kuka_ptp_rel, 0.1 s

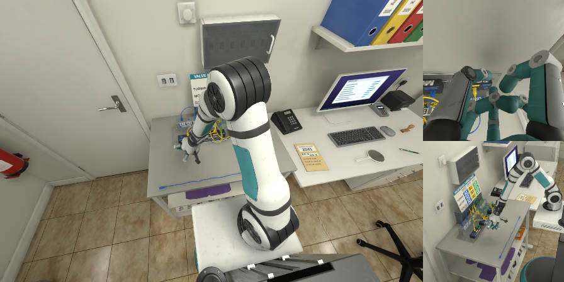R joints -20 30 126 83 10 -109, 523 217 969, 30 30 -91, 60 68 42, 27, tips 0 -17 145, 26 -8 108, 16 21 108, -12 16 147, 20 7 93. Torso joints 795. Base. Camera 14 174 1732, 58 -12 -81, -20 -98 0

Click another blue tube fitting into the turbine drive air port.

PTP_REL {A1 -0.01, A2 0.36, A3 0.49, A4 0.98, A5 2.62, A6 1.69}
GRIP(27.3)
